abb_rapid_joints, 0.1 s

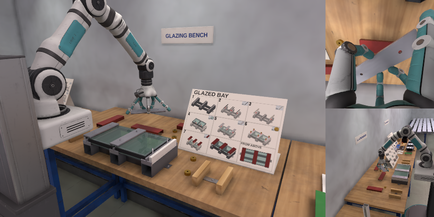R joints 4 33 103 0 43 -46, 596 -40 124, 1 0 -100, 75 66 1, 46, tips 0 -34 134, 111 -36 131, 17 24 133, -17 24 133, -113 -37 129. Torso joints 753. Base. Camera -368 -769 512, 80 52 -30, 54 -84 -2
MoveAbsJ [4.4,33.4,103.1,0.4,43.0,-45.8], vmax, fine, tool0;
g_MoveTo 45.9;
Set_thumb [0.0,-34.0,134.5];
Set_index [110.7,-35.7,131.3];
Set_middle [16.5,24.3,132.5];
Set_ring [-16.7,24.2,132.6];
Set_little [-112.9,-37.0,129.1];
Set_torso [752.7];
Set_base [0.0,0.0,0.0];

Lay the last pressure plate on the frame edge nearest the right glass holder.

MoveAbsJ [9.1,28.5,111.5,-0.2,39.8,-61.0], vmax, fine, tool0;
g_MoveTo 31.3;
Set_thumb [0.0,-21.2,126.9];
Set_index [111.0,-35.7,131.5];
Set_middle [11.7,14.6,126.7];
Set_ring [-11.9,14.6,126.9];
Set_little [-112.8,-37.1,129.2];
